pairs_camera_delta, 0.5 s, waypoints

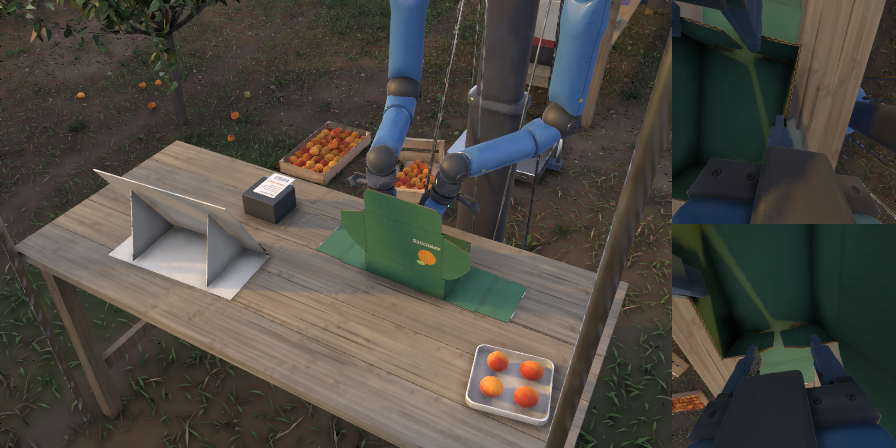R 115 22 1651, 1 81 59, -50 52 -69, 71. L 246 17 1678, -20 69 69, 52 -52 67, 3. Base. Camera 1120, -3 -79 -61

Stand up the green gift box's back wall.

R: position x=+0 y=+9 z=+7 rotation rx=+1.5 ry=+0.5 rz=-1.1 grip=+1 | L: position x=-1 y=+6 z=+4 rotation rx=+0.6 ry=-0.5 rz=-1.0 grip=+31 | base forward=+0 left=+0 turn_left=+0.0
